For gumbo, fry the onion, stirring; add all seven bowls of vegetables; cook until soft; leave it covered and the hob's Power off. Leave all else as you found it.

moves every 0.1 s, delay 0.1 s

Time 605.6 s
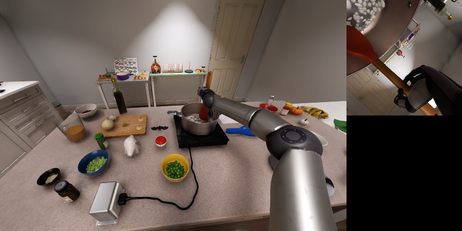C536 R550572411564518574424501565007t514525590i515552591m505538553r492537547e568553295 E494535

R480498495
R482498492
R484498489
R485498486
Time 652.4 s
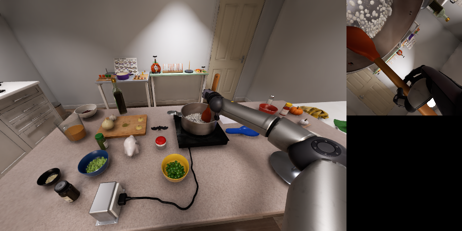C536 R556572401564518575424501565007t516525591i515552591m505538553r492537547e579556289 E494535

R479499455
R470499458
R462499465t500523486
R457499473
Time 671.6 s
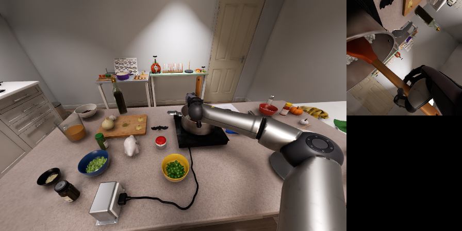C536 R531571390565518574424501565007t515525591i515552591m505538553r492537547e576555291 E494535

R502499531
R509499529
R515499526
R519499521e499509504
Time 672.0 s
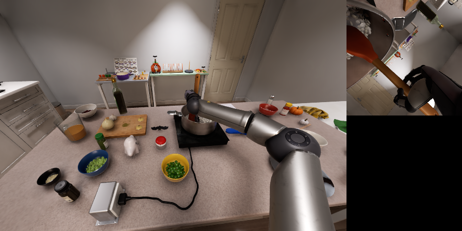C536 R532571400565518574424501566007t515525591i515552591m505538553r492537547e569555295 E494535

R522498515e503506501
R523498508e508505498
R523498503e511503495
R520498497
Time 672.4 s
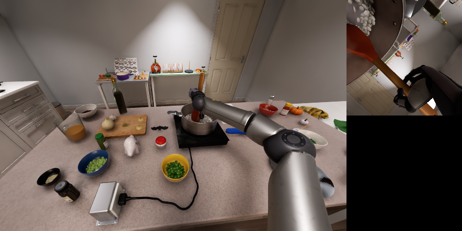C536 R539572405564518574424501565007t515525591i515552591m505538553r492537547e569557296 E494535

R518498493
R514498489
R511498486
R507499484
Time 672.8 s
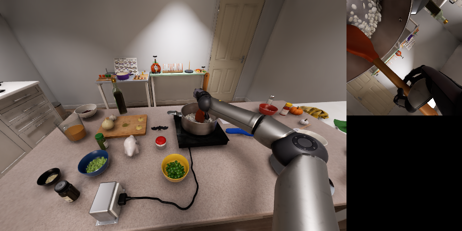C536 R544571404564518575424501565007t515525591i515552591m505538553r492537547e573558294 E494535

R503499483
R500499482
R497498482
R493499483
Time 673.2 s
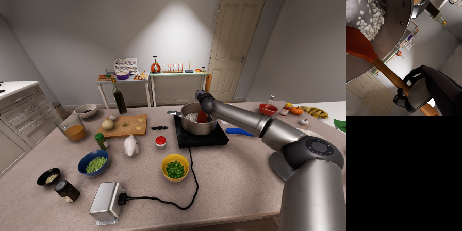C536 R546571400564518574424501565007t515525591i515552591m505538553r492537547e578558291 E494535

R491499484
R488499486
R487498488
R484498491
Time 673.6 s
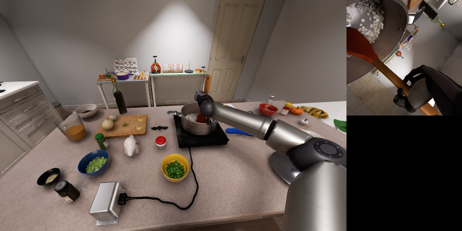C536 R544572395564518574424501565007t515525591i515552591m505538553r492537547e580557289 E494535

R483499493
R482499497
R482499500
R482499504
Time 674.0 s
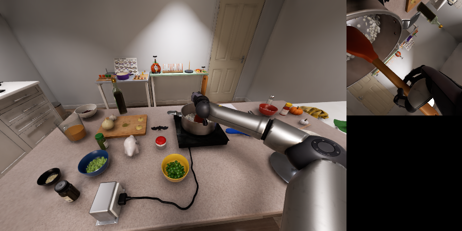C536 R539571393564518574424501565007t515525591i515552591m505538553r492537547e578556290 E494535

R483499508
R486499513
R490499517
R494499520
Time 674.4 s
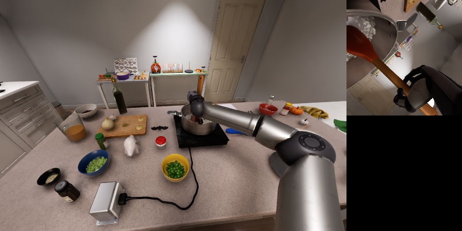C536 R534571395565518574424501565007t515525591i515552591m505538553r492537547e574555293 E494535

R499499522e486506510
R505499523
R511498524
R518499522
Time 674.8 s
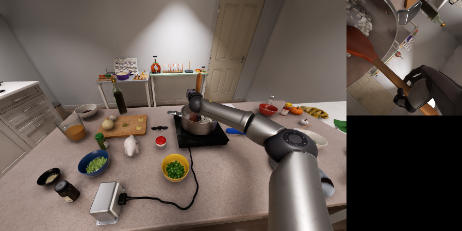C536 R534572403564518574424501565007t515525591i515552591m505538553r492537547e569557296 E494535

R523498519
R528498514
R531498508
R532499499
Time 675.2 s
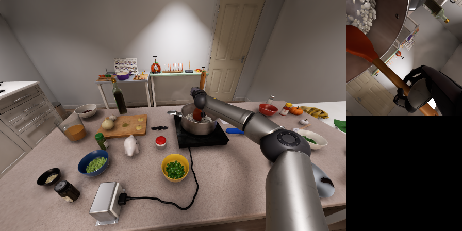C536 R541571409564518574424501565007t515525591i515552591m505538553r492537547e568558297 E494535

R532498491
R529498481
R524498473
R517498465
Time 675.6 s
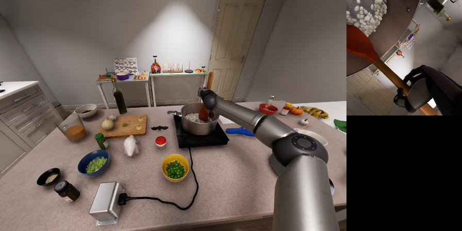C536 R550571408564518574424501565007t515525591i515552591m505538553r492537547e574558294 E494535

R508499460e533504475
R498499456
R487498455
R476498457
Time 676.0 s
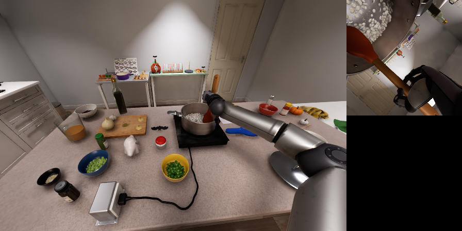C536 R554572395564518575424501565007t515525591i515552591m505538553r492537547e584559286 E494535

R466498462
R459499471
R454500480
R453500491
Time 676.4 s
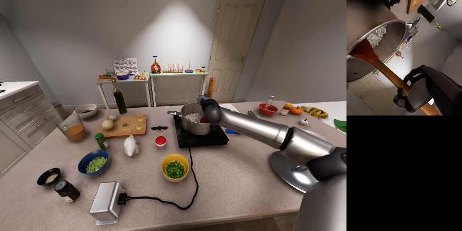C536 R544571384564518575424501565007t515525591i515552591m505538553r492537547e587558283 E494535

R454499502
R458500513
R463500523e465498525
R471500532e465502524
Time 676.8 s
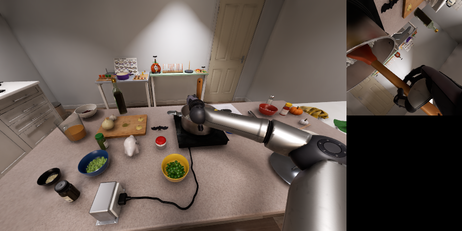C536 R533571384564518574424501565007t515525591i515552591m505538553r492537547e579555289 E494535

R479499536
R487499528
hold
hold
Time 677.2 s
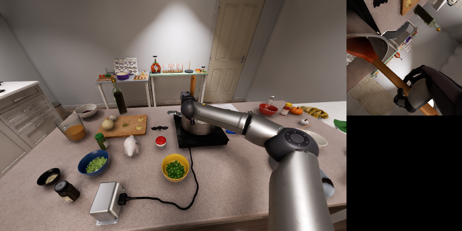C536 R525572394565518574425501566007t515525591i515552591m505538553r492537547e569555296 E494535

hold
hold
hold
hold
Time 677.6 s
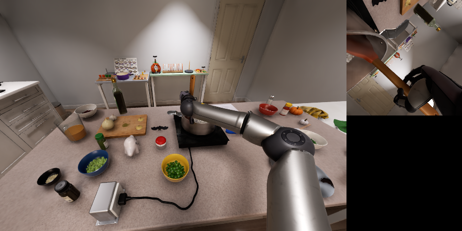C536 R525572396564518574424501565007t515525591i515552591m505538553r492537547e567556296 E494535

R499499499
hold
hold
hold
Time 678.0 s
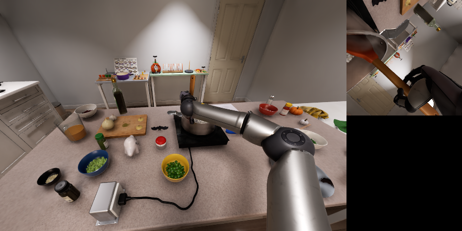C536 R525572396564518574424501565007t515525591i515552591m505538553r492537547e567556296 E494535

hold
R502498485
R506498472
R515498464
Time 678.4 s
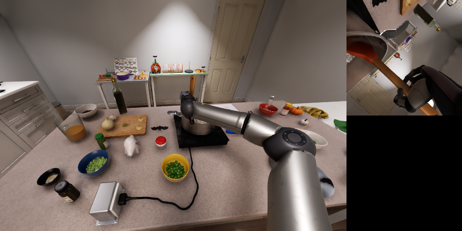C536 R525572394564518574424501565007t515525591i515552591m505538553r492537547e568555296 E494535

R523498463
R532499470
R537499479e536507475
R542499491e532511478
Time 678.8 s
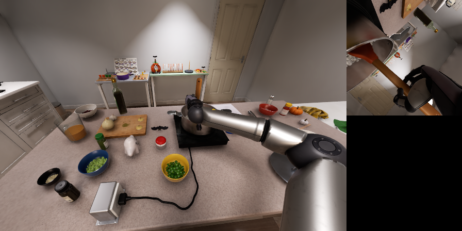C536 R532571384564518575424500565007t515525591i515552591m505538553r492537547e578555290 E494535

R544499501
R544499513
R541499523
R534499533
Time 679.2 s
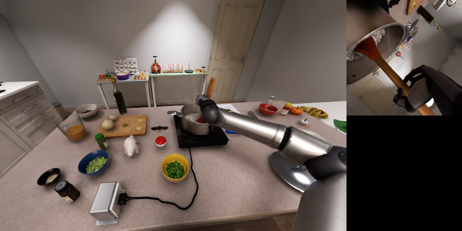C536 R546571385564518575424500565007t516525591i515552591m505538553r492537547e586558284 E494535

R525499539
R515499542t501523486
R505498541
R494499538
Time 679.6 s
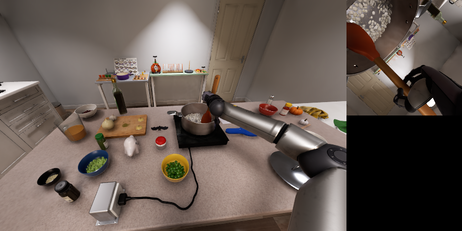C536 R554572397564518574424501565007t515525591i515552591m505538553r492537547e584559286 E494535

R486498533
R478499526
R473499519
R469499510
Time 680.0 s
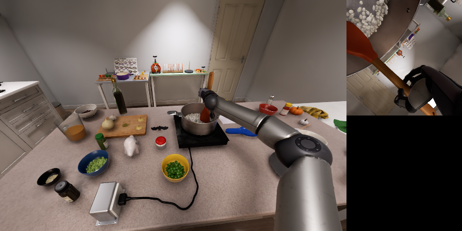C536 R550572407565518574424501565007t514525590i515552591m505538553r492537547e575558293 E494535

R468499502
R469498493e490501505
R471498487
R475498482
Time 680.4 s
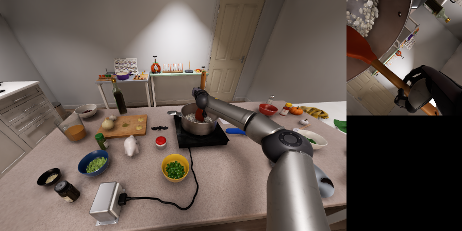C536 R541572408564518574424501565007t513525590i515552591m505538553r492537547e568558297 E494535

R479499479
R485498476
R490498475
R496498476
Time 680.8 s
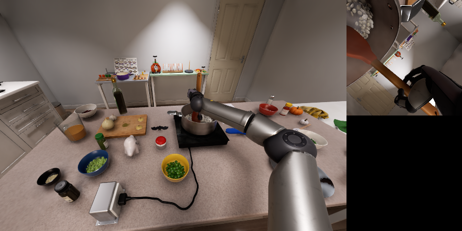C536 R535572403564518574424501565007t513525590i515552591m505538553r492537547e569557296 E494535

R501499478
R505499481
R508499484
R511499487
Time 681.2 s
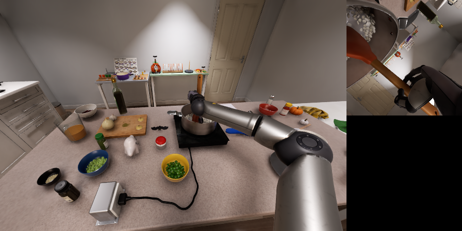C536 R536571396564518575424500565007t513525590i515552591m505538553r492537547e574556293 E494535

R513499491
R514498495
R515498499
R515499502
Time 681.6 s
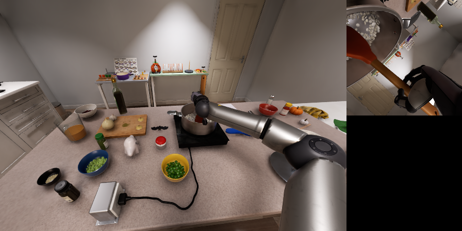C536 R540571394564518574424501565007t513525590i515552591m505538553r492537547e578556290 E494535

R514499505
R513499507
R511499510
R509499512
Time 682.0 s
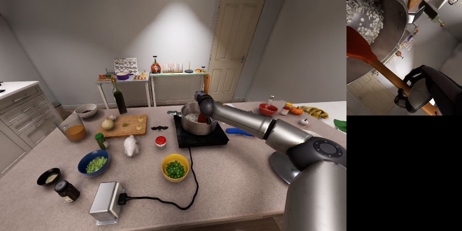C536 R544571396564518574424501565007t513525590i515552591m505538553r492537547e579557289 E494535

R507499514
R504499515
R501499516
R496498516
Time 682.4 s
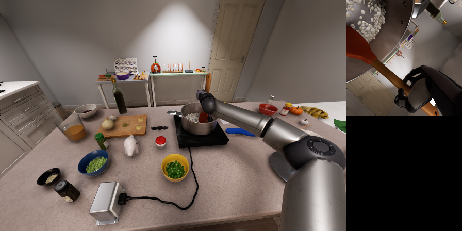C536 R547571400564518574424501565007t513525590i515552591m505538553r492537547e578557291 E494535

R493499516
R488499514t504523486
R484499512e484504511
R480498507
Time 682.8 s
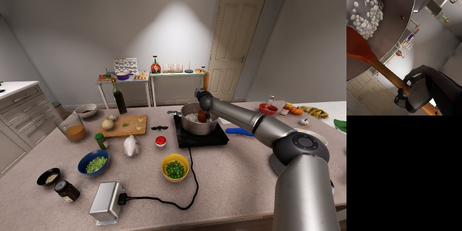C536 R545572405564518574424501565007t514525591i515552591m505538553r492537547e573557294 E494535

R477498503
R474498497
R473499491
R473499483
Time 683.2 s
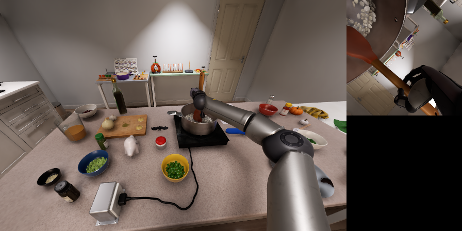C536 R538572407564518574424501565007t514525591i515552591m505538553r492537547e569558296 E494535

R475498477
R480498471
R485498467
R492499464
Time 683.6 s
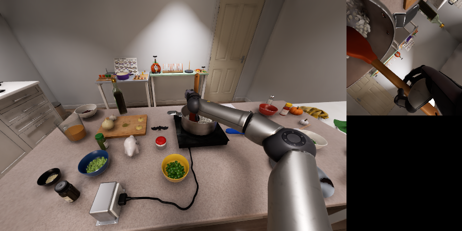C536 R531572400564518574424501565007t514525591i515552591m505538553r492537547e568556296 E494535

R500499463
R509499465e527501483
R518499468
R527498475
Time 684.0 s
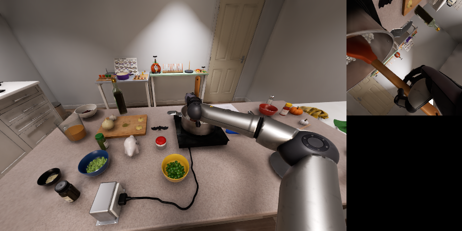C536 R532572389564518575424501565007t514525591i515552591m505538553r492537547e575555292 E494535

R534498482
R539498492
R542499502
R541499515
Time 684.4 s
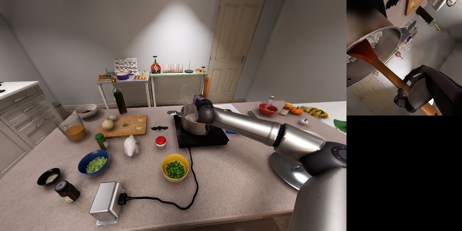C536 R542571385564518575424501565007t514525591i515552591m505538553r492537547e584556286 E494535

R539499526
R533499535
R525499541
R514499545
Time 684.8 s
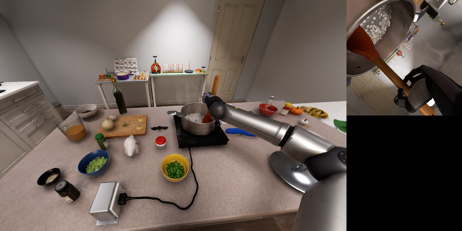C536 R554571393564518574424501565007t514525591i515552591m505538553r492537547e586558284 E494535

R504499546
R493499544
R483499540e460505529
R472499533
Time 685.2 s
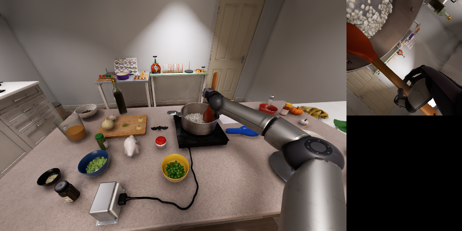C536 R556571407565518574424501565007t514525591i515552591m505538553r492537547e578558291 E494535

R464498525
R457499514
R454499504
R453499492
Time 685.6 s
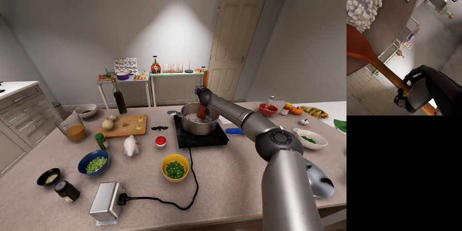C536 R545572415564518574424501565007t514525591i515552591m505538553r492537547e565559298 E494535

R454499482
R457498472
R463498464e508493494
R471498457
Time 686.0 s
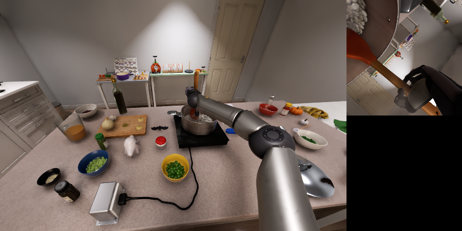C536 R532572410564518574424501565007t514525591i515552591m505538553r492537547e561557300 E494535

R479499455
R487498465t505523486i505477483
hold
hold
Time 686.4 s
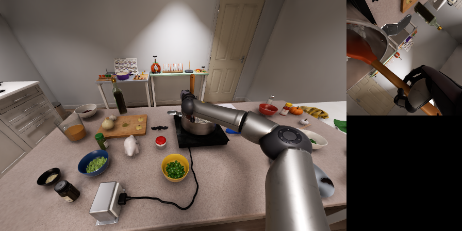C536 R526571399564518575424501565007t514525591i515552591m505538553r492537547e566555297 E494535

hold
hold
hold
hold
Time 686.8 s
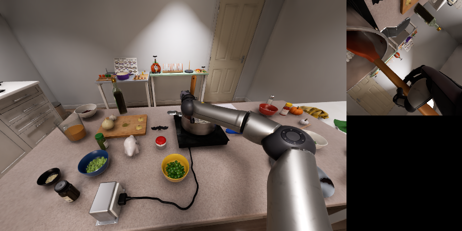C536 R525571397564518574424501565007t517525591i515551591m505538553r492537547e567554296 E494535

hold
hold
hold
hold
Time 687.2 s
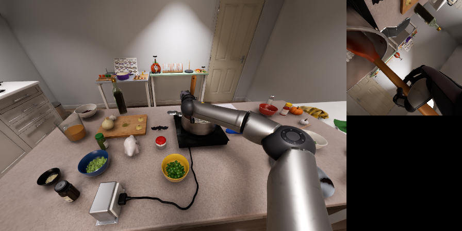C536 R525571397564518574424501565007t517525591i515551591m505538553r492537547e567554296 E494535

R503499485
R509499473
R518498466
R525497468
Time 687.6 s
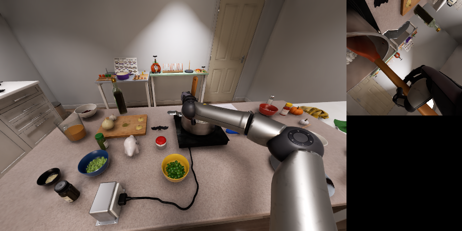C536 R527572392564518574424501565007t518525591i515551591m505538553r492537547e569554294 E494535

R532498477t500523486
R536499486
R538499497e526510484
R537499506
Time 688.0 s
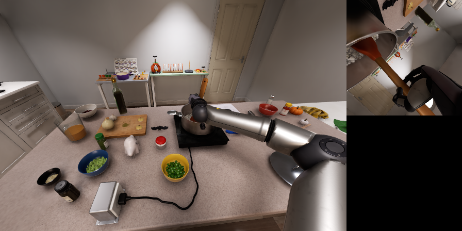C536 R537571386564518575424501565007t517525591i515551591m505538553r492537547e579554288 E494535

R534499515
R530499522
R523499527
R516499529
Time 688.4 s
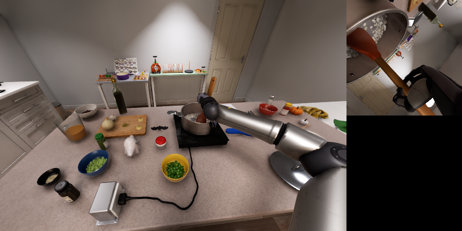C536 R547571391564518574424501565007t517525591i515551591m505538553r492537547e584557286 E494535

R507499529
R501499528
R493498525
R488499522
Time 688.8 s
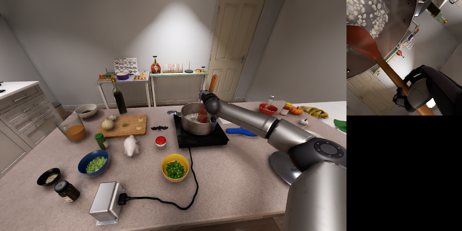C536 R550571400564518574424501565007t517525591i515551591m505538553r492537547e580557289 E494535

R484499516
R481499511
R479499505t500523486i506477482
R478498500
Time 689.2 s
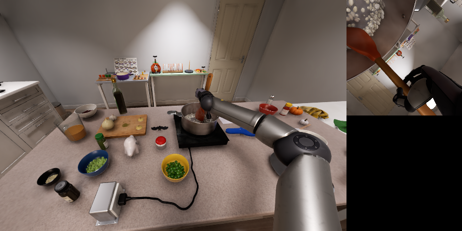C536 R547572405564518574424501565007t517525591i515551591m505538553r492537547e574557293 E494535

R479498495
R481498491
R483498488
R485498486
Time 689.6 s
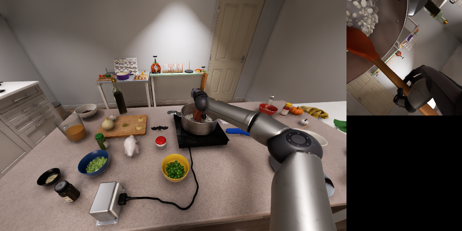C536 R540572404564518574424501565007t515525591i515552591m505538553r492537547e570556295 E494535

R489498484
R491499483
R495499483
R498499483e511502494
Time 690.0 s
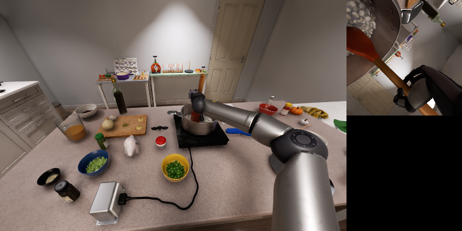C536 R537571400564518574424501565007t515525591i515552591m505538553r492537547e571555294 E494535

R501499484
R503499485
R507499487
R509498489
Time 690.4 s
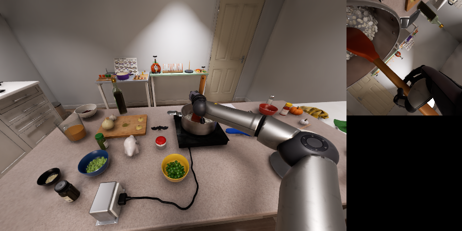C536 R537571396564518574424501565007t515525591i515552591m505538553r492537547e575555292 E494535

R512499491
R515499494
R517499498
R518498502
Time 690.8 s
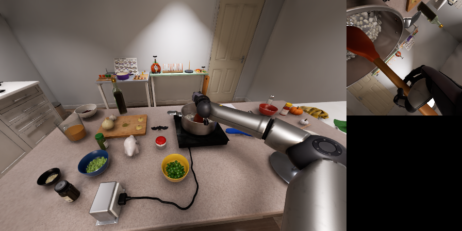C536 R541571393564518574424501565007t515525591i515552591m505538553r492537547e578555290 E494535

R518498507
R518498511
R515499516
R513499520
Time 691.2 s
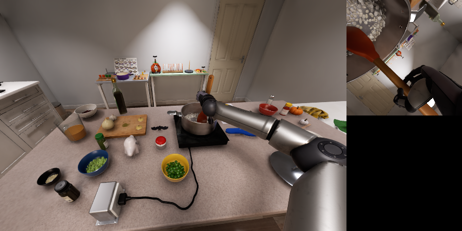C536 R546571395564518574424501565007t515525591i515552591m505538553r492537547e580556288 E494535

R508499523
R503499525
R496499526
R490499525
